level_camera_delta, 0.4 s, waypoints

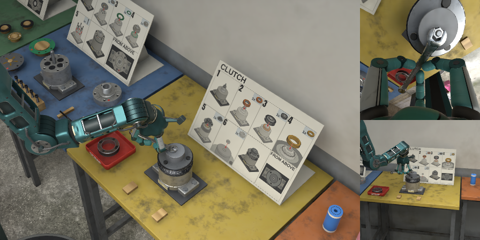R -82 1214 1054, 3 100 6, -49 7 -87, 14, tips 0 -19 136, 12 7 133, -12 7 133. Camera 2177, 0 72 69, 100 0 0

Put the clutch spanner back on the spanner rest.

R464498372501533500486t500504497i498499499m503499499
